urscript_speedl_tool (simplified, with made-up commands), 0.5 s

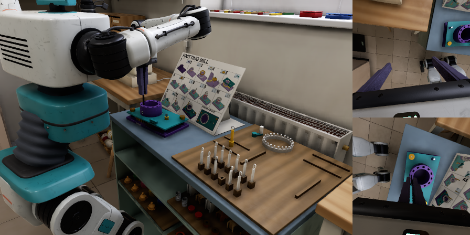R -137 364 1073, 0 100 0, 69 0 72, 7. L -389 229 1255, 0 100 0, 79 0 -61, 128. Base. Camera 1236, 1 41 91, 100 -1 0

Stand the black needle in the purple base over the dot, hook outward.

right: speedl(in_tool([-0.002, -0.001, 0.016, 0.00, 0.00, 0.00]), a=5)
right: rq_move(254)
left: speedl(in_tool([0.000, 0.000, 0.000, 0.00, 0.00, 0.00]), a=5)
left: rq_move(0)
set_base([0.000, 0.000, 0.000])
